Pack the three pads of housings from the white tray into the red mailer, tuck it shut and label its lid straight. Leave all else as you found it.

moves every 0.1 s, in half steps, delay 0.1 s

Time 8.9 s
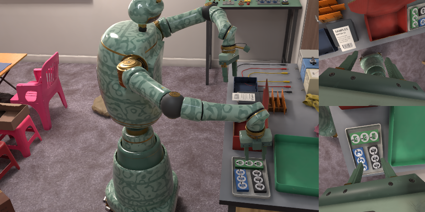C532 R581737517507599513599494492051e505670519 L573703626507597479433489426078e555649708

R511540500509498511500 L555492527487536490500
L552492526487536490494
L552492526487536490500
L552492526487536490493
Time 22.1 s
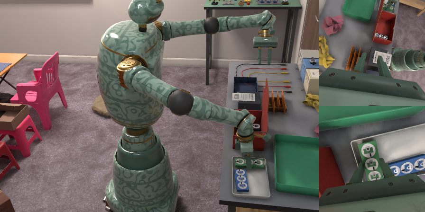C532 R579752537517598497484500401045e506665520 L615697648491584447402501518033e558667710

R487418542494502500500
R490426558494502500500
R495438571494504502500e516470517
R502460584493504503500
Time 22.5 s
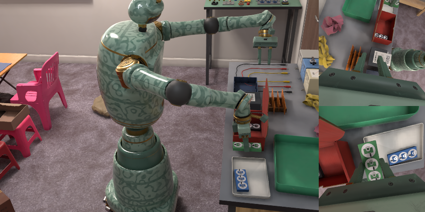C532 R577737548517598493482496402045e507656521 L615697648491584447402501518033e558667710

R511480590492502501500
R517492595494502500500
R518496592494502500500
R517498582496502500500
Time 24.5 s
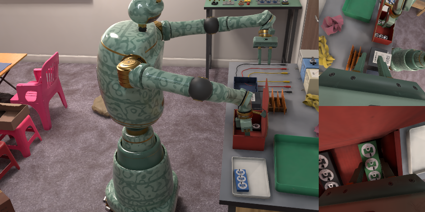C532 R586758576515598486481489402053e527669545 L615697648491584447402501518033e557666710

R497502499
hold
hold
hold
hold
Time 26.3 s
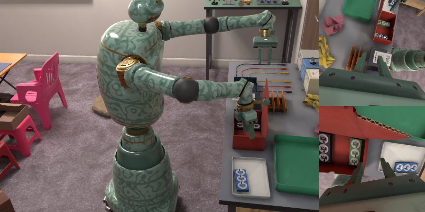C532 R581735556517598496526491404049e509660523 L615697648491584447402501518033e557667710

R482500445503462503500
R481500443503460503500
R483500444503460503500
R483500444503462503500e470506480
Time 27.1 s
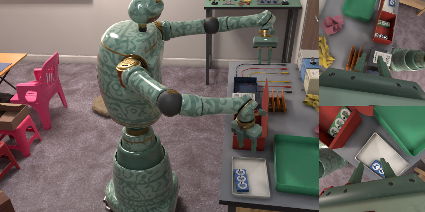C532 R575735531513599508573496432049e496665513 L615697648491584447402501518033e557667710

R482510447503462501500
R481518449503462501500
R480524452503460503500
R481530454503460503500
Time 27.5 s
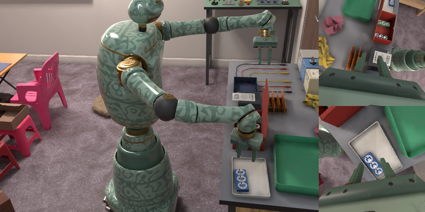C532 R571738520509599513589498455049e494669512 L615697648491584447402501518033e557667710

R482532456503462501500
R482532456503462501500
R483526459501466502500
R486522467501472502500
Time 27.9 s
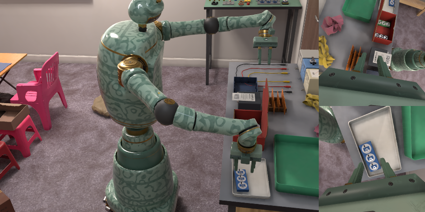C532 R568745510504598517598499481049e496674513 L615697648491584447402501518033e557667710

R492512482500484500500
R496504495500494500500
hold
hold
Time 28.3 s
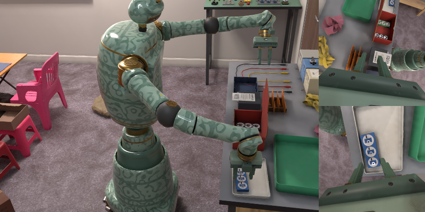C532 R566747507502598518600500492049e496675514 L615697648491584447402501518033e557667710

R499518498
R499536498500502500500
R499542498
R502534499
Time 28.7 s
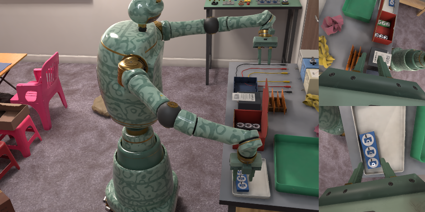C532 R566752506502598518600500491049e498678515 L615697648491584447402501518033e557667710

R500528500
R498524501e507506506
R498516501
hold
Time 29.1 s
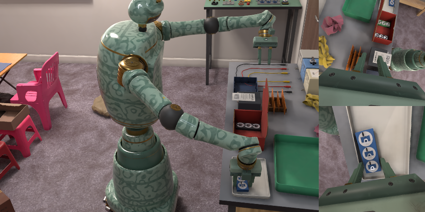C532 R566758506502598518600500491049e499680516 L615697648491584447402501518033e557667710

hold
hold
R498498501500500500492
hold
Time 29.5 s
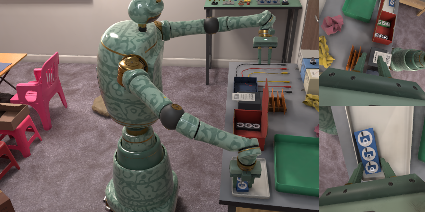C532 R566759506502598517600500491045e499680516 L615697648491584447402501518033e557667710

hold
hold
R499498498500500500494
hold
hold
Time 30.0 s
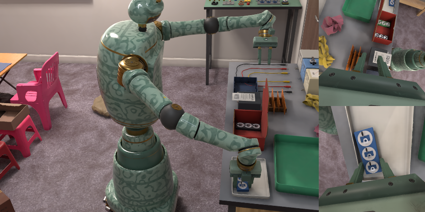C532 R566759506502598518600500491045e499680516 L615697648491584447402501518033e557667710

hold
R499468509500504500500
R501440519500510500500
R503442538499522498500
R502462558500532500500
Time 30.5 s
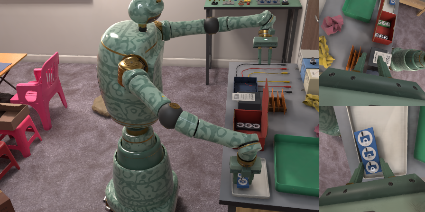C532 R567751509503598517599500485045e496675513 L615697648491584447402501518033e557667710

R503472566500538500500
R506474567500538500500
R506474567500538500500e494474496
R506474567500538500500
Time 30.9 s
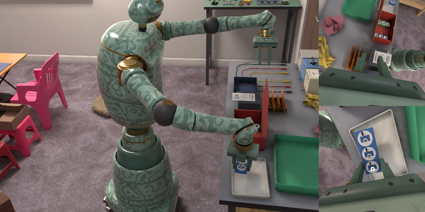C532 R568745522507598516592500460045e493671512 L615697648491584447402501518033e557667710

R505474565500538500500
R505474565499538498500
R505474565499538498500
R506474567500538500500
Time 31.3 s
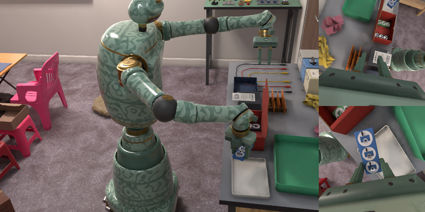C532 R569739536512598513577499436045e494667512 L615697648491584447402501518033e557667710

R508478566500538500500
R508482566500540500500
R509488568499540498500e535476522
R511494569499538498500
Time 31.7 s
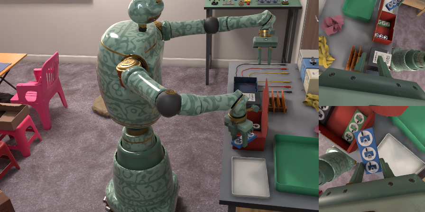C532 R570735550514598510556500417045e499662515 L615697648491584447402501518033e557667710

R513498568499538498500
R513500568500538500500
R513500568499538498500
R513500568499538498500
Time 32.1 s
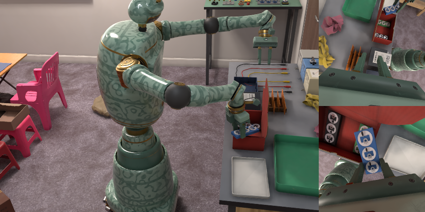C532 R573735565516599505532500405045e508659522 L615697648491584447402501518033e557667710

R513500568499538498500
R513500568499540498500
R513498568499540498500
R513498568499538498500
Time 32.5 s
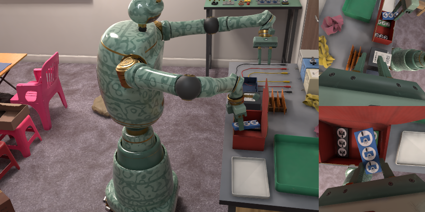C532 R575736580517599500504500400045e518656533 L615697648491584447402501518033e557667710

R510498561501532497500
R509498548501526497500e528482547
R505498528499516498500e517488530
R500498511500506500500e507498512
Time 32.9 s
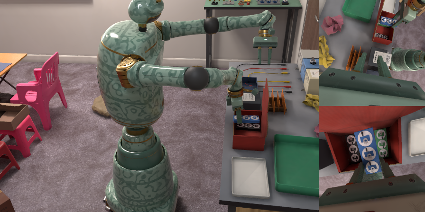C532 R577736592517598497482500402045e524653542 L615697648491584447402501518033e557667710

hold
hold
R499500498
hold
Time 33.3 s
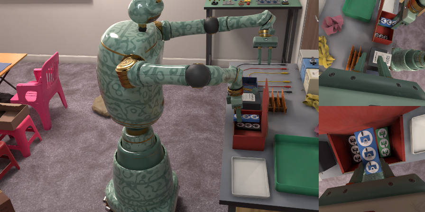C532 R577736592517599497481500402045e524654542 L615697648491584447402501518033e557667710

R507508497
R523522493
R526544494
R516566496
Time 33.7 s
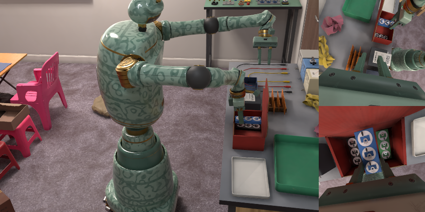C532 R581741591517599497481500402045e526658544 L615697648491584447402501518033e557667710

R502574499499500498500
R498570501
R498556501
R498544501
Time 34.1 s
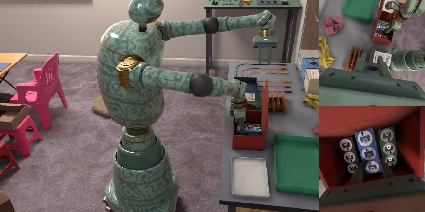C532 R582755591517598497481500402045e528667546 L615697648491584447402501518033e557667710

R498526501
R498512501
R500502500500500500510
R500502500498500501504
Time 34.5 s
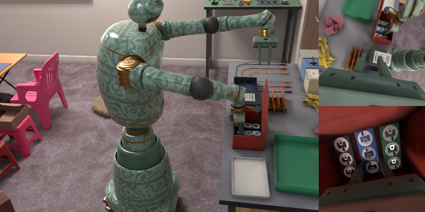C532 R582758591517598497481500402050e528670546 L615697648491584447402501518033e557667710

hold
hold
hold
hold
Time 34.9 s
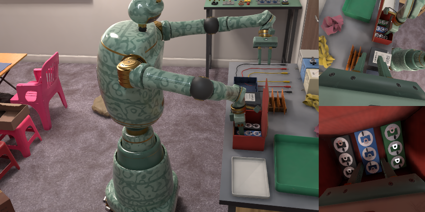C532 R582759591517599496481499402049e528670547 L615697648491584447402501518033e557667710

hold
hold
R497466499
R498432501
R500406500e490436487
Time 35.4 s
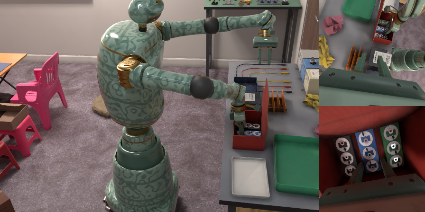C532 R582752591517598496481499402049e527665545 L615697648491584447402501518033e557667710

R499400498502498499500e488434488
R501408487500488500500
R502424478501476502497
R500446470501468502500
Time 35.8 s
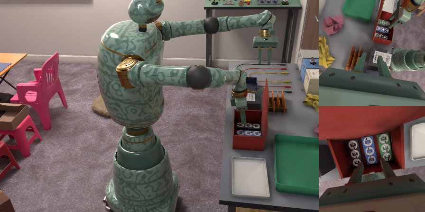C532 R582734589518598498490500401047e524654541 L615697648491584446402501518033e558667710

R501462467501464502500
R501470465500464500500
R503470464502464499500
R501470465502462499500
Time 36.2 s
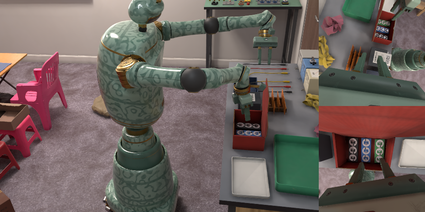C532 R583726581518598503516500401046e518654533 L615697648491584447402501518033e558667710

R501472465501462502496
R501470467501464502500
R503470466500464500497
R503470464500462500500
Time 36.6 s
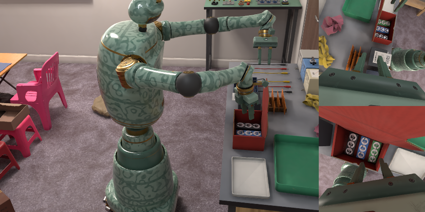C532 R583720574517598508542500409041e514655528 L615697648491584447402501518033e558667710

R501470465500462500500
R501470465500464500500
R501470465500464500497
R501470465500464500500
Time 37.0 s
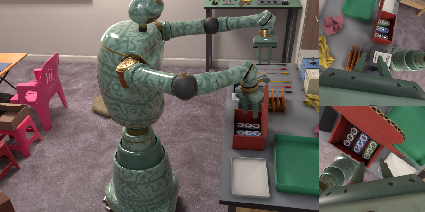C532 R584714566515598513565500424038e511655525 L615697648491584447402501518033e558667710

R501472465502462499500
R506474467502462499500
R512478467500462500497 L499502498
R525486470500464500500 L495518483
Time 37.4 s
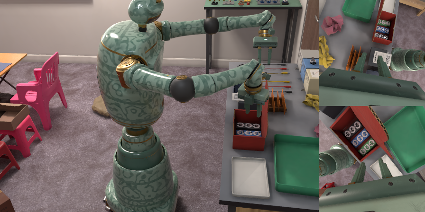C532 R585708559512598517583499444035e510656524 L615697648491584447402501518033e558667710

R532492474500464500500 L492538464
R538496476500464500500 L488554449
R538498476500464500500 L487560443
R533498480500468500500 L488554449
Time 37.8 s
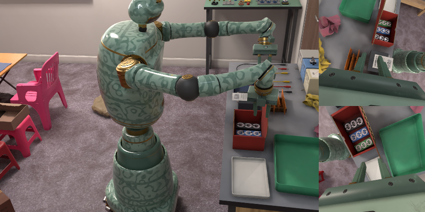C532 R593708553507598520595500468035e517659531 L613708638491584447402501518033e558673705

R528496484499474498497 L490542459
R516498491499484498500 L495524476
hold
hold
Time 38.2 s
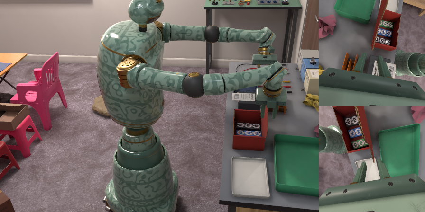C532 R597708551505598521598499480032e521660536 L612714632491584447402501518033e558676702

hold
L498498501
hold
hold
R499514498 L498510484
